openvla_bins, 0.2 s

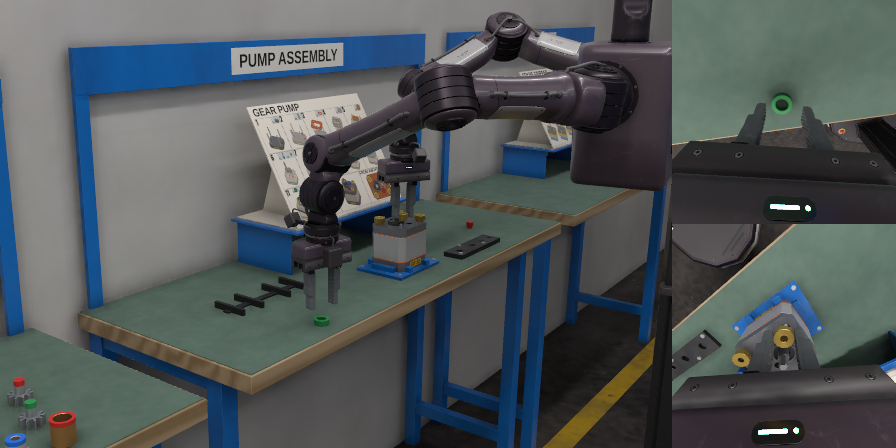R 151 -28 1854, -1 97 26, -92 9 -37, 24. L -27 147 1579, 0 97 26, 79 -15 59, 43. Base. Camera 1444, 1 -97 -26

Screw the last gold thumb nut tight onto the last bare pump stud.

126 134 130 128 128 128 28 128 128 128 128 128 128 100 128 128 128
